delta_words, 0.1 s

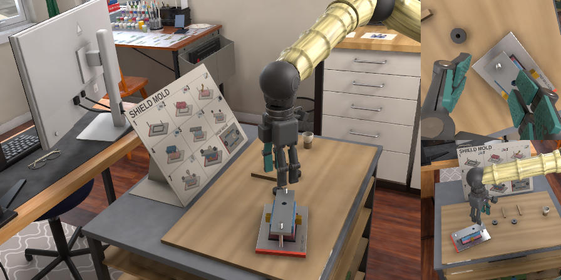R 122 563 906, 0 100 0, 31 0 -95, 62. Camera 698, -4 46 89, 100 9 0

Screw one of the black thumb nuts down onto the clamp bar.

R right 1 down 4 away 19 ccw 25
